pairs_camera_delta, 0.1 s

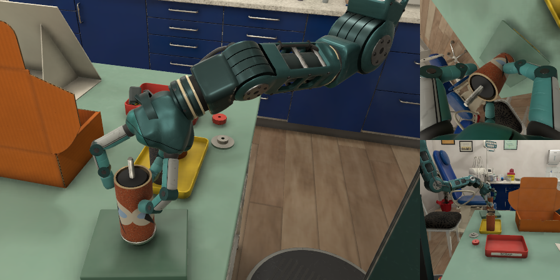R -116 78 505, -44 85 28, 88 35 32, 54, tips 0 -35 142, 30 18 142, -31 18 142. Base. Camera 1320, 4 -83 -56

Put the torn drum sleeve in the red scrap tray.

position x=+1 y=-1 z=+0 rotation rx=+0.3 ry=-0.5 rz=+0.0 grip=-17 thumb thumb_x=+0 thumb_y=+7 thumb_z=-1 index index_x=-11 index_y=-6 index_z=-2 middle middle_x=+13 middle_y=-7 middle_z=-3 | base forward=+0 left=+0 turn_left=+0.0
